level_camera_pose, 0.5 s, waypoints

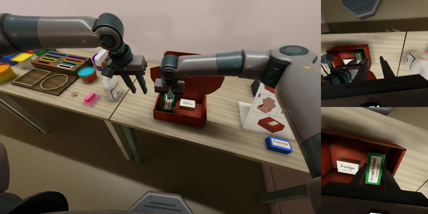R 45 527 477, 3 98 20, -99 0 16, 55. L -92 389 427, 17 97 18, -97 14 18, 41. Base. Camera 1351, 0 76 65, 100 0 0
R511632369503598520401500516055 L477597357517597518403514518041 B500500500

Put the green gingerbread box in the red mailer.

R511636369503598521401500516065
